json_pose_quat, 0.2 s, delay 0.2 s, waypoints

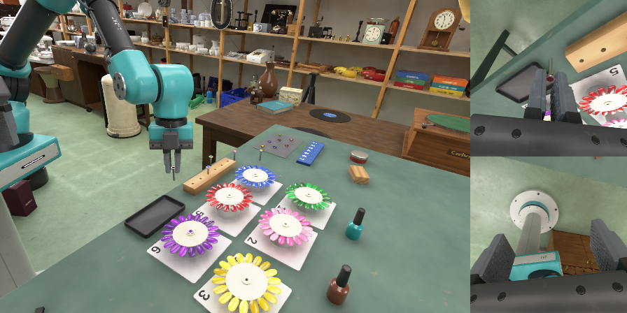R 503 -254 223, 0 0 -100, 0 -100 0, 94. L 674 15 79, 4 -13 -99, 95 32 0, 10. Camera 890 -495 401, -12 88 -47, 98 17 7
{"right": {"position": [0.503, -0.254, 0.223], "rotation": [0.000, -1.000, 0.000, 0.000], "gripper": 0.094}, "left": {"position": [0.674, 0.015, 0.079], "rotation": [0.055, 0.581, 0.811, -0.039], "gripper": 0.010}}

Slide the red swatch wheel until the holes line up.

{"left": {"position": [0.675, 0.014, 0.101], "rotation": [0.055, 0.585, 0.808, -0.040], "gripper": 0.000}}
